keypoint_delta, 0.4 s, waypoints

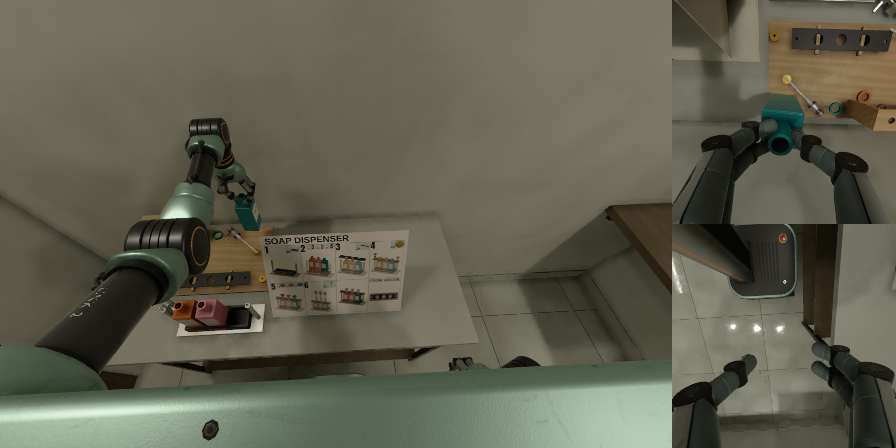R 299 728 20, 0 100 0, -5 0 100, 59, tips 0 -39 145, 12 38 146, -12 38 146. L -296 625 520, 0 100 -1, -100 0 -3, 14, tips 0 15 145, 12 -15 146, -12 -18 147. Base. Camera 1685, 0 83 56, 100 0 0

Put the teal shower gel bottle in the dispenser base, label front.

R500500500500499495500499504t500500500i500501500m500501500 L499476451517500503484499520t500484493i500512496m500516494 B500500500
